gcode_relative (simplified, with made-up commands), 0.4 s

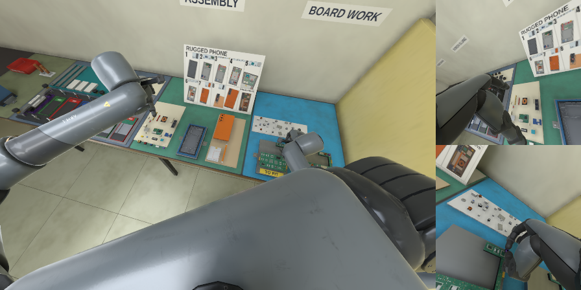R 323 -468 36, 0 0 -100, 72 -69 0, 0, tips 17 35 107, 25 55 109, 6 45 65, -13 42 58. L 582 78 268, 0 0 -100, -100 0 0, 96, tips 17 13 122, 29 -106 123, 6 -107 125, -18 -107 121. Base. Camera 111 -22 676, 45 -16 -88, -34 -94 0

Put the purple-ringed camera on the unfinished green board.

T1 G91 G1 X0.4 Y0.0 Z-10.3 A0.0 B0.0 C0.6 S0.0
